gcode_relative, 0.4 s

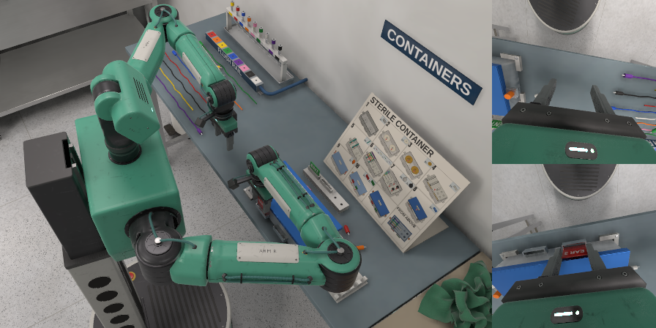R 408 -33 75, 1 0 -100, -21 98 0, 49. L 372 232 108, 0 0 -100, -21 98 0, 70. Base. Camera 83 -794 1274, 21 60 -77, 94 -34 0

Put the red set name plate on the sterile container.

T1 G91 G1 X0.3 Y-0.2 Z-11.7 A0.0 B0.0 C0.0 S42.1
